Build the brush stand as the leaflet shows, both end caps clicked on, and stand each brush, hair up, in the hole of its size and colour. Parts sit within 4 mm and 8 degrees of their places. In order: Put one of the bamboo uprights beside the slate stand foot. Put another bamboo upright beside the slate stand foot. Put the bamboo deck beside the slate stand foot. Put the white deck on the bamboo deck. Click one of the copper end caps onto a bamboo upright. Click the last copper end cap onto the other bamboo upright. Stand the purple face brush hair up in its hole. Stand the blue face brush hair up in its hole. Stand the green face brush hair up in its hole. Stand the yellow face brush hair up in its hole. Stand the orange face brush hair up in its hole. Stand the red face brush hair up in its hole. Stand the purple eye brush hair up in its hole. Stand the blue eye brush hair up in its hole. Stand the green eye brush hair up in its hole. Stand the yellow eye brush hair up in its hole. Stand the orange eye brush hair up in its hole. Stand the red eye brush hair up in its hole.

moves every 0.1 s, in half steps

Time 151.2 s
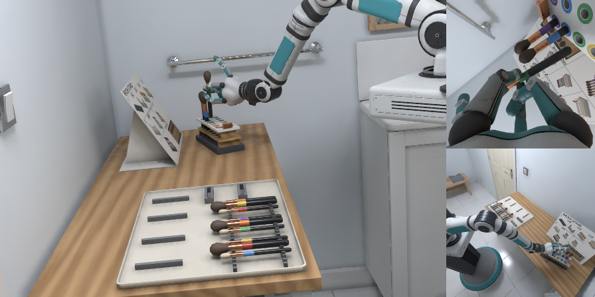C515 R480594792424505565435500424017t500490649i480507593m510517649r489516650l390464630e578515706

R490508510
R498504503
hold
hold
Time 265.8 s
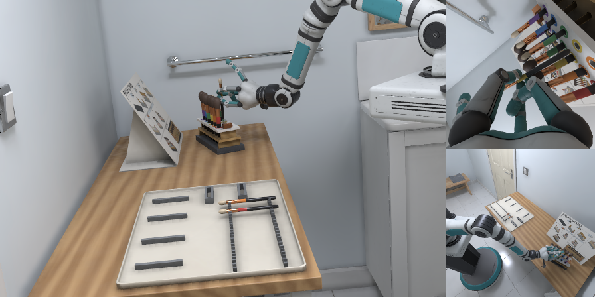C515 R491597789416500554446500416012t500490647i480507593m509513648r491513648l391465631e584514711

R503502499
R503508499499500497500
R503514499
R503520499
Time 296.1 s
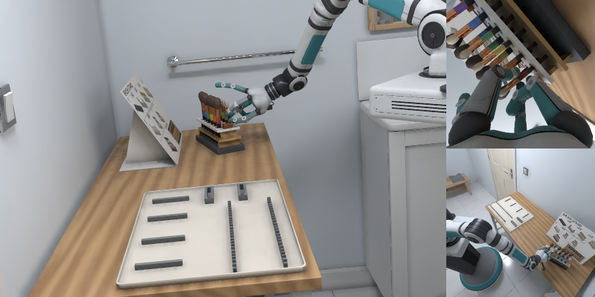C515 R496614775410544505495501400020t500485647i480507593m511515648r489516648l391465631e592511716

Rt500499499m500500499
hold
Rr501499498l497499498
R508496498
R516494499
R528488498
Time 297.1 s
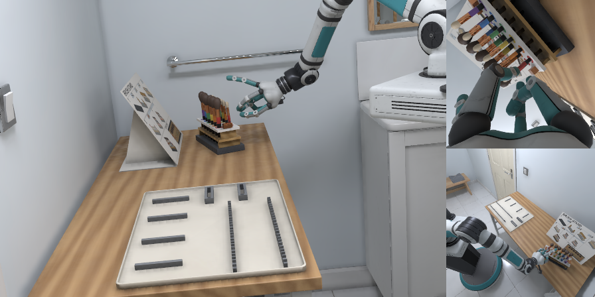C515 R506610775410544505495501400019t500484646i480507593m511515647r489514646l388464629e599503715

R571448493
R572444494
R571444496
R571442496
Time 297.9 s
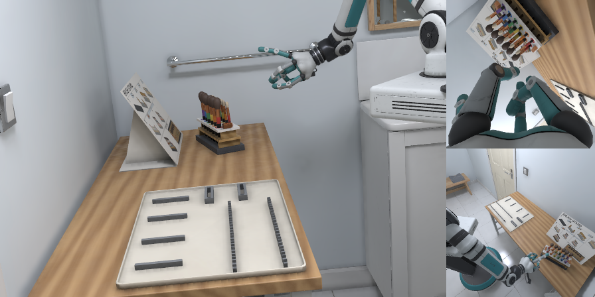C515 R536587773410544505495501400020t500483646i480507593m511515647r489514646l388464629e617483707

R526478498
R513488499
hold
hold
hold
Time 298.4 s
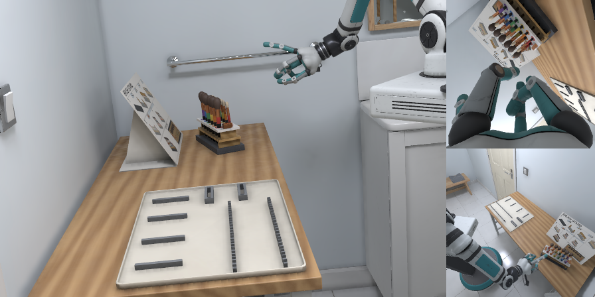C515 R540584773410544505495501400020t500483646i480507593m511515647r489514646l388464629e619481706

hold
hold
R499500497
hold
R501498498
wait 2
Rt500485499m505507499r495507499
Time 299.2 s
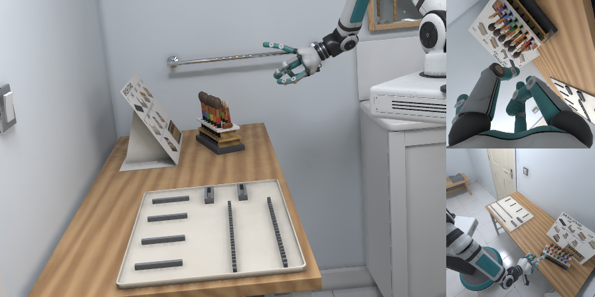C515 R539584773410544505495501400020t500483646i480507593m511515647r489514646l388464629e619481706

Rt500480503m507510502r493510502
Rt500476503m508511502r491512503
Rt500473502m509513503r490513503
Rt500475500m509513502r491513502
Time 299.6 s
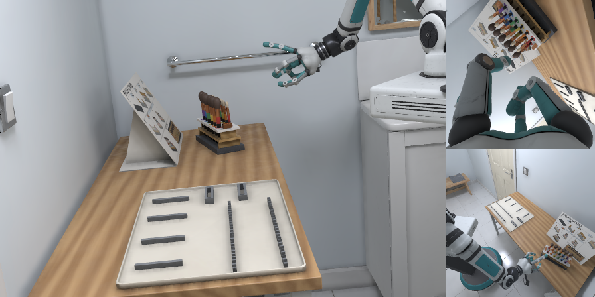C515 R539584773410544505495501400058t500455649i480507593m520527648r480527648l388464629e619481706

Rt500475497m509512501r491513501
Rm509512500r491513500
Rm509512499r491512499
Rm509512499r491512499
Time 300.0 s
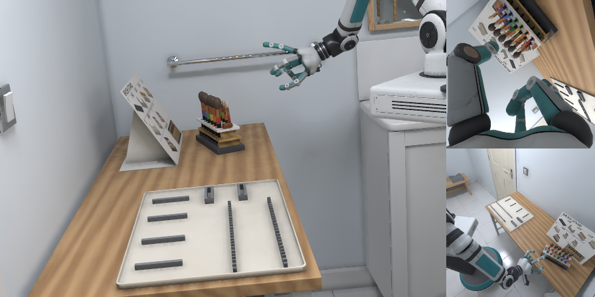C515 R539584773410544505495501400099t500431647i480507593m531542649r469542649l388464629e619481706

Rm509512498r491512498
Rm508511498r492511498
Rm505507498
hold
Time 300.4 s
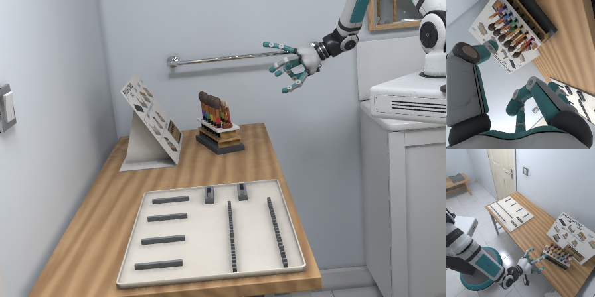C515 R539584773410544505495501400121t500431646i480507593m540555647r460555647l388464629e619481706

hold
hold
hold
hold
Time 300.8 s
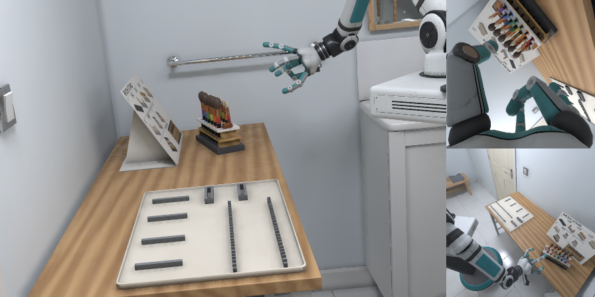C515 R539584773410544505495501400123t500431646i480507593m541556647r459556647l388464629e619481706

hold
hold
hold
hold
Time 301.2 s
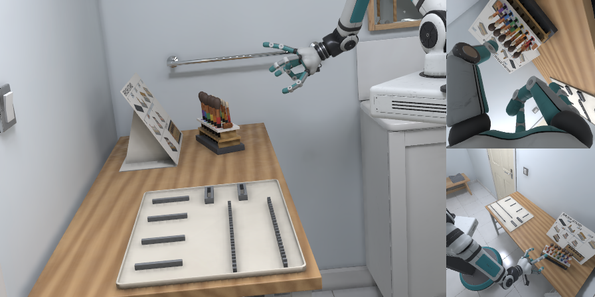C515 R539584773410544505495501400123t500431646i480507593m541556647r459556647l388464629e619481706

done
